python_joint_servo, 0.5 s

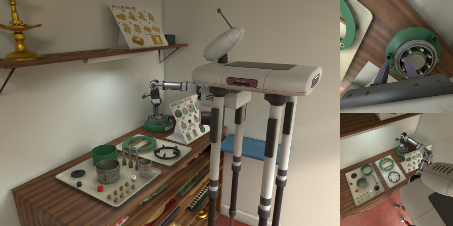R joints 61 102 -90 83 -78 91 -31, 789 -188 1007, 0 0 -100, 80 -60 0, 40. Torso joints 665. Base. Camera -401 1225 1613, 57 -76 -31, -80 -59 -2
arm.servo_j([1.064, 1.772, -1.579, 1.447, -1.370, 1.585, -0.540])
arm.gripper.move(0.040)
torso.move(0.665)
base.move(0.000, 0.000, 0.000)

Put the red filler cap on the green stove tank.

arm.servo_j([1.032, 1.822, -1.513, 1.723, -1.313, 1.578, -0.356])
